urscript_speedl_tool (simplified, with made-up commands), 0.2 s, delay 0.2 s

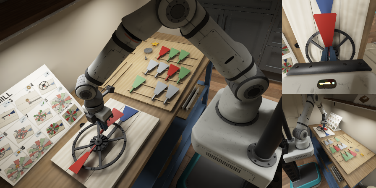R -239 650 491, 0 100 -1, 83 0 -55, 5. Base. Camera 744, -9 70 71, 99 13 0

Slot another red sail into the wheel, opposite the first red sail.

speedl(in_tool([0.003, -0.001, 0.009, 0.00, 0.00, 0.00]), a=5)
rq_move(255)
set_base([0.000, 0.000, 0.00])
